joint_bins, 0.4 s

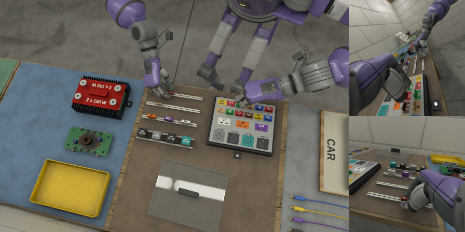R joints 125 56 -103 125 -125 37 -100, 495 -52 24, -7 48 -87, 97 24 6, 6, tips 15 32 124, 15 62 126, 6 44 74, -10 40 66. L joints 131 90 -98 132 109 -35 -18, 426 188 85, 15 -32 -94, -61 72 -34, 0, tips 21 -44 81, 18 -47 124, 6 -43 74, -10 -40 66. Torso joints 324. Base. Camera 800 256 827, -27 -28 -92, -54 84 -9

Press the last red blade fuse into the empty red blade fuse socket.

129 129 127 127 132 126 123 15 128 128 128 128 128 128 128 128 128 128 128 128 128 128 128 128 128 128 128 0 128 128 128 128 128 128 128 128 128 128 128 128 128 128 128 128
